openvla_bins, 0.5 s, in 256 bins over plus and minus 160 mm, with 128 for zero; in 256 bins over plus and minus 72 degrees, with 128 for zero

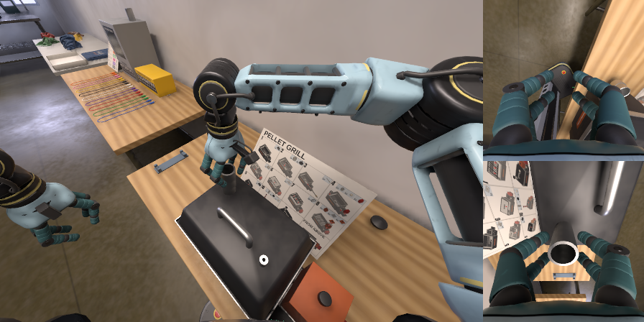R -37 29 428, -1 67 74, -70 52 -48, 40, tips 19 -28 131, 19 28 131, -19 28 131, -19 -28 131. L -388 151 396, 0 68 73, 51 -63 59, 27, tips 18 22 131, 19 -22 131, -19 -22 131, -19 22 131. Base. Head 0 47. Camera 660, 0 -68 -73

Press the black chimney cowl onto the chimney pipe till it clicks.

133 105 103 128 128 128 89 128 128 128 128 128 128 128 128 128 128 128 128 128 128 128 128 128 128 63 128 128 128 128 128 128 128 128 128 128 128 128 128 128 128 128 128
